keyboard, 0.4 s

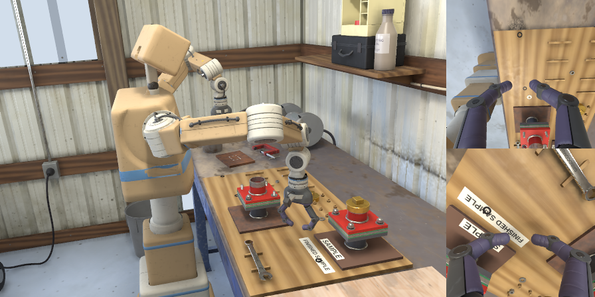R 194 644 1092, -1 100 0, -80 -1 60, 30, tips 0 -24 130, 0 23 131. L -33 498 1662, 0 100 0, 98 0 21, 27, tips 0 22 146, 0 -21 147. Base. Camera 740, -2 32 95, 100 7 0

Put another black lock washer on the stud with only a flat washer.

R> d44 f39 s55 e1 L> x1
